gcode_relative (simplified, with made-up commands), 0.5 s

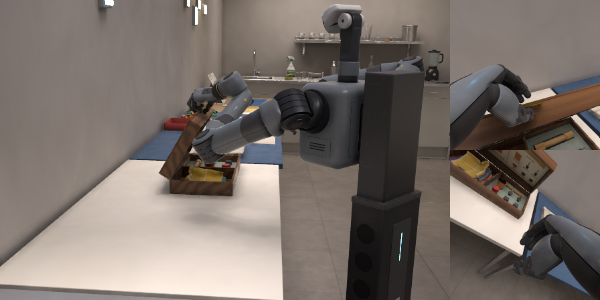R 516 -364 1021, 1 1 -100, 81 58 1, 35, tips 17 21 124, 26 73 125, 6 72 125, -13 40 67. L 677 65 1136, 55 -29 -78, -72 -64 -26, 21, tips 17 -28 124, 25 -65 125, 6 -65 125, -13 -40 67. Base. Camera -875 1374 1415, 72 -67 -21, -68 -73 1

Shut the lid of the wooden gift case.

T2 G91 G1 X-12.7 Y-11.5 Z-8.1 A2.2 B-1.2 C0.0 S22.6
T2 M100 (thumb) -1.1 1.5 0.1
T2 M100 (index) 0.1 -0.9 0.0
T2 M100 (middle) 0.0 -1.0 0.1
